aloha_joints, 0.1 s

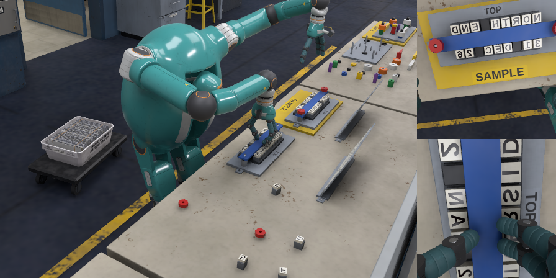R joints 93 24 -70 97 83 -91 79, 385 65 65, 1 2 -100, 98 21 2, 17, tips 0 -16 143, 12 18 145, -12 18 145. L joints -25 93 62 106 -76 114 -73, 276 516 248, 1 0 -100, 3 -100 0, 126, tips 0 75 145, 12 -74 147, -12 -74 147. Torso joints 471. Base. Camera 1284 -1199 954, -58 63 -51, 72 70 4
[-0.433, 1.630, 1.079, 1.856, -1.328, 1.981, -1.267, 1.00, 0.000, 0.075, 0.145, 0.012, -0.074, 0.147, -0.012, -0.074, 0.147, 1.627, 0.417, -1.230, 1.701, 1.456, -1.595, 1.385, 0.13, 0.000, -0.016, 0.143, 0.012, 0.018, 0.145, -0.012, 0.018, 0.145, 0.471, 0.000, 0.000, 0.000]

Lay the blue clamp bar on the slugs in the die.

[-0.433, 1.630, 1.081, 1.857, -1.328, 1.982, -1.266, 1.00, 0.000, 0.075, 0.145, 0.012, -0.074, 0.147, -0.012, -0.074, 0.147, 1.623, 0.418, -1.233, 1.705, 1.452, -1.591, 1.386, 0.01, 0.000, 0.003, 0.134, 0.012, 0.004, 0.140, -0.012, 0.003, 0.139, 0.471, 0.000, 0.000, 0.000]
